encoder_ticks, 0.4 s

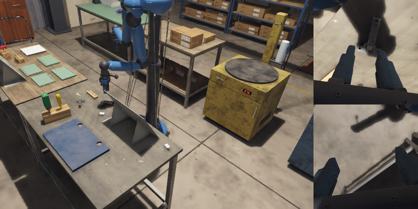R joints 74 4 100 0 -104 -74, 185 -581 116, 0 0 -100, 0 100 0, 94. L joints 20 -17 122 1 -105 -40, 313 294 126, 1 -1 -100, 35 94 -1, 36. Torso joints 845. Base. Camera 264 1935 1166, -18 -79 -59, -98 19 4
2890,2094,3182,2048,868,1206,94,2271,1853,3441,2059,855,1598,36,845,0,0,2048

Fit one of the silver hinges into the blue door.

2890,2094,3182,2048,868,1206,94,2321,1860,3361,2049,924,1545,36,845,0,0,2048
